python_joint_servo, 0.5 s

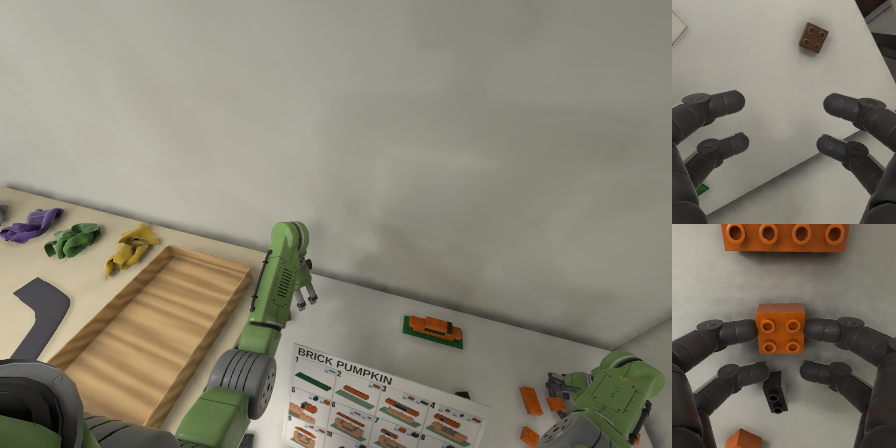R joints 52 22 18 39 152 95 97, 382 -587 747, 0 0 -100, 100 4 0, 29, tips 18 -24 131, 18 21 131, -18 20 131, -18 -20 131. L joints -2 3 43 61 128 137 -9, 540 178 901, 0 0 -100, 77 64 0, 55, tips 18 35 135, 18 -36 135, -18 -35 135, -18 35 135. Torso joints 768. Base. Camera 116 9 1619, 72 9 -69, 13 -99 0
right.servo_j([0.915, 0.381, 0.322, 0.679, 2.645, 1.656, 1.685])
right.gripper.move(0.029)
right.move_thumb(0.018, -0.024, 0.131)
right.move_index(0.018, 0.021, 0.131)
right.move_middle(-0.018, 0.020, 0.131)
right.move_ring(-0.018, -0.020, 0.131)
left.servo_j([-0.039, 0.060, 0.754, 1.058, 2.239, 2.392, -0.166])
left.gripper.move(0.055)
left.move_thumb(0.018, 0.035, 0.135)
left.move_index(0.018, -0.036, 0.135)
left.move_middle(-0.018, -0.035, 0.135)
left.move_ring(-0.018, 0.035, 0.135)
torso.move(0.768)
base.move(0.000, 0.000, 0.000)

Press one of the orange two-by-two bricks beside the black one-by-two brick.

right.servo_j([0.900, 0.322, 0.384, 0.733, 2.612, 1.727, 1.674])
right.gripper.move(0.011)
right.move_thumb(0.018, -0.010, 0.124)
right.move_index(0.018, -0.001, 0.118)
right.move_middle(-0.018, -0.001, 0.119)
right.move_ring(-0.018, 0.001, 0.119)
left.move_thumb(0.018, 0.035, 0.134)
left.move_index(0.018, -0.036, 0.136)
